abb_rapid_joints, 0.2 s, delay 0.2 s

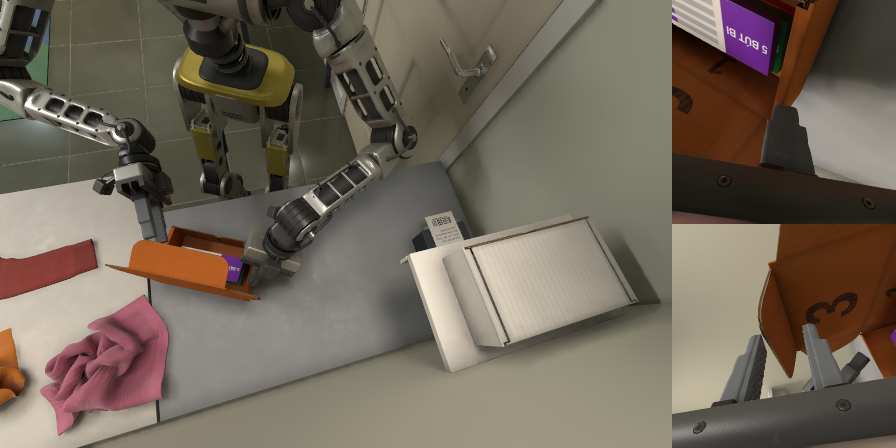R joints 40 35 -84 119 -42 -51 1, 445 12 192, 85 51 -8, -10 0 -100, 35. L joints 19 45 -32 109 50 -62 40, 473 190 82, 46 -37 -81, 2 91 -41, 0. Torso joints 451. Base. Camera 563 315 757, -36 4 -93, -19 98 11
T_ROB_R: MoveAbsJ [39.8,35.3,-84.0,119.3,-41.7,-51.3,0.5], vmax, fine, tool0;
T_ROB_R: g_MoveTo 34.6;
T_ROB_L: MoveAbsJ [18.8,44.9,-32.0,109.0,49.7,-61.8,40.5], vmax, fine, tool0;
T_ROB_L: g_MoveTo 0.0;
Set_torso [450.8];
Set_base [0.0,0.0,0.0];

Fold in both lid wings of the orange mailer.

T_ROB_R: MoveAbsJ [53.8,43.0,-77.6,130.8,11.6,-66.1,-10.7], vmax, fine, tool0;
T_ROB_R: g_MoveTo 43.5;
T_ROB_L: MoveAbsJ [23.3,54.8,-33.0,111.0,67.4,-60.3,7.4], vmax, fine, tool0;
T_ROB_L: g_MoveTo 28.8;
Set_base [-0.2,0.0,0.0];
